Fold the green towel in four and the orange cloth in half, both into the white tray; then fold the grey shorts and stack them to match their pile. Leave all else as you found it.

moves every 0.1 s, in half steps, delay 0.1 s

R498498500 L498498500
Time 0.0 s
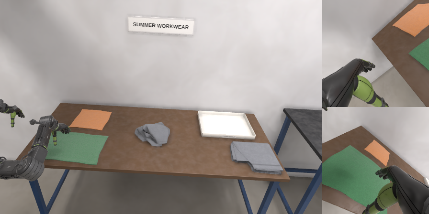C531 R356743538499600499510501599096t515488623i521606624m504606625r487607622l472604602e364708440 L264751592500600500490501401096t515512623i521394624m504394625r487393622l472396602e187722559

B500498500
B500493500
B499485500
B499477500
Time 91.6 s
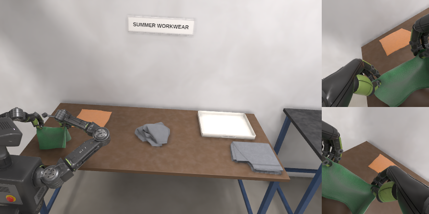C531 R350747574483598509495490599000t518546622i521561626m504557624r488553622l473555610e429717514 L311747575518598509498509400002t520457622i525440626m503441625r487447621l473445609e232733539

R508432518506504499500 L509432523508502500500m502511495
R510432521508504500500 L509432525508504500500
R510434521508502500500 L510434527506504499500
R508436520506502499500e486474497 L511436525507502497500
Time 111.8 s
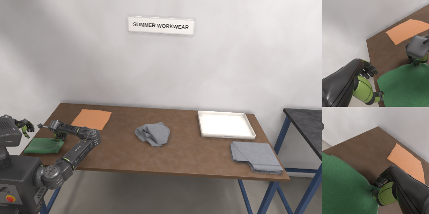C531 R332785581487599494495505600003t515539622i518557624m504557625r487553622l472555609e411734530 L292762572517598509503509400049t515485624i521421625m504421625r487421621l472418609e214744527

Rt505533482
Ri502479491m500488495
Ri500478491m500487495l500499500
R501496496r500498499l500499500
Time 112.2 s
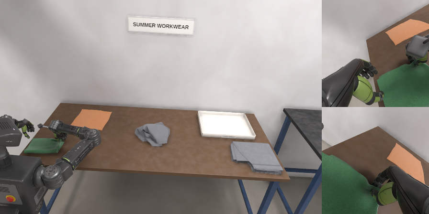C531 R332785581487599494495505600002t516539622i520557625m505557625r487551622l473553609e411734530 L292762572517598509503509400049t515485624i521421625m504421625r487421621l472418609e214744527

R501488496t504534481i499477490m500486494l500498500
R501480494t504535481r500498500
R501472494t504536480m500486493r500498500l500498500
R502468492i497477489r500498500
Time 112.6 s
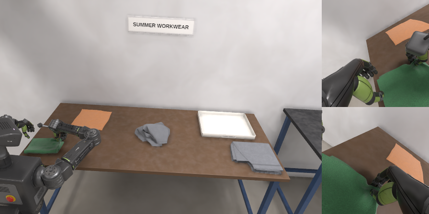C531 R332782581487599494495506600001t517539623i523555625m503555626r487550622l473551610e411732530 L292762572517598509503508400049t515485624i521421625m504421625r487421621l472418609e214744527

R502466490t504536480m502486494
R503466486l500499500e503478495
R502466484t505537480r500499500e503478495
R503470480i499476488l500499500e508484494
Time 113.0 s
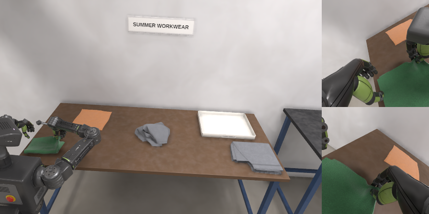C531 R332776579487599494495505600001t516539623i520555626m502554626r487548622l472550610e412728529 L292762572517598509503509400049t515485624i521421625m504421625r487421621l472418609e214744527

R503470476t505538479i499475488m503486493e510484492
R504474472
R504476472
R504480474i498474488m503485493
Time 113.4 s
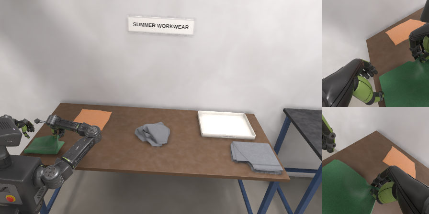C531 R333770574487599494495505600001t516539623i521556626m502554626r487548622l472549610e414725527 L292762572517598509503509400049t515485624i521421625m504421625r487421621l472418609e214744527

R503484476
R502490484
R502494492t504539478m502485492
hold
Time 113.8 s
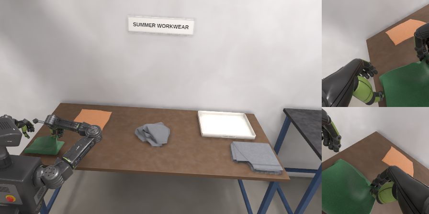C531 R333768570487599494495505600001t517539624i522555626m503554627r487547622l472549610e415724526 L292762572517598509503509400049t515485624i521421625m504421625r487421621l472418609e214744527

hold
R502500499
R503506503
R506514510
R509522512
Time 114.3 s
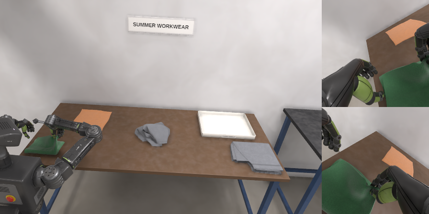C531 R334769571487599494495505600000t517539624i522555626m503554627r487547622l472549610e415725526 L292762572517598509503509400049t515485624i521421625m504421625r487421621l472418609e214744527

R509528512
R506532510
R504534507
R503534505
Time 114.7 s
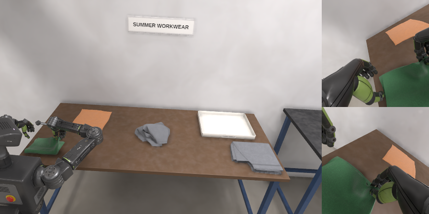C531 R335775574487599494495506600000t517539624i522555626m503554627r487547622l472549610e416729527 L292762572517598509503509400049t515485624i521421625m504421625r487421621l472418609e214744527

R501532502
R502528500e502508500
R500522500
R500510500
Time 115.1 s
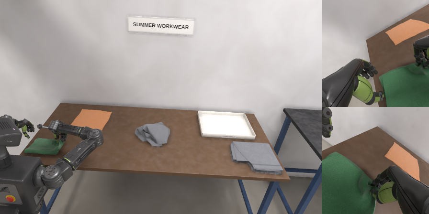C531 R335782575487599494495506600000t517539624i522555626m503554627r487547622l472549610e416732527 L292762572517598509503509400049t515485624i521421625m504421625r487421621l472418609e214744527

hold
hold
R502498500
R501498504t502530485i498481491m502490494r500503500l500503500
R501498506t500511496i499495497m502499497r500508500l499506500
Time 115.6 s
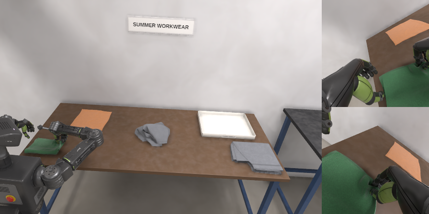C531 R335783575487599494495506600001t517539624i522555626m503554627r487547622l472549610e416732527 L292762572517598509503509400049t515485624i521421625m504421625r487421621l472418609e214744527

R499498506t499498500i501503499m501504499r501507499l500510500
R499498504t499491501i503507499m501508499r501510500l500512500
R499498504t498492501i501504499m500505499r500508500l500506500
R501498504t499489500i500509499m500508499r500510501l500507500
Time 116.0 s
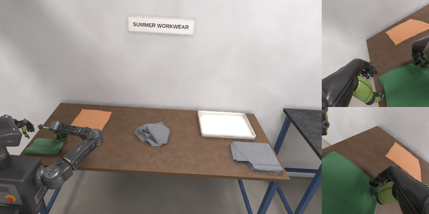C531 R335783577487599494495506600011t515534624i521560625m504560625r488558621l472561610e415732528 L292762572517598509503509400049t515485624i521421625m504421625r487421621l472418609e214744527

R501498504t499491500i500505500m500505500l500507500
R501498504t500489499i500505500m500505500r500507500l501508500
R501498504t500490499i500505500m500505500r500507500l500508500
Rt500495500
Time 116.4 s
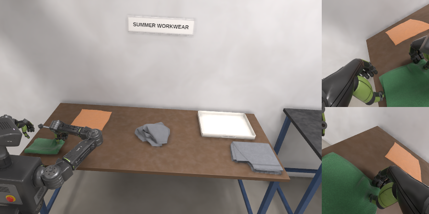C531 R335783578487599494495506600030t515523624i521567625m504567625r488567622l472569610e415732528 L292762572517598509503509400049t515485624i521421625m504421625r487421621l472418609e214744527

R500496502i500506500m500506500r500506500l500506500
R501496502
R501496502t501498500i500505500m500505500r500505500l500505500
R501498502
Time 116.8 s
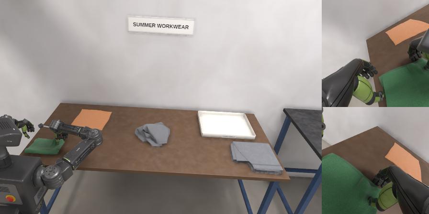C531 R335783579487599494495506600040t514519624i521574625m504573625r488574622l472576610e414732528 L292762572517598509503509400049t515485624i521421625m504421625r487421621l472418609e214744527

R501496502t500497500i500504500m500504500r500504500l500504500
R501490502
R502484500t500496500i500504500m500504500r500504500l500504500
R500478500
